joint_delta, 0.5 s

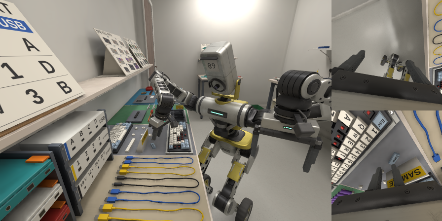R joints 132 22 -120 96 -64 92 -42, 437 -147 853, 6 -32 -95, 98 21 -1, 26. L joints 150 55 -126 90 -58 106 -140, 400 340 954, 0 0 -100, 19 -98 0, 110. Torso joints 164. Base. Camera 865 384 1239, -64 -68 -35, -72 69 -4

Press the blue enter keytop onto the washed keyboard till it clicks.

R439377423290581607718500 L500501500501500500500500 B500500500
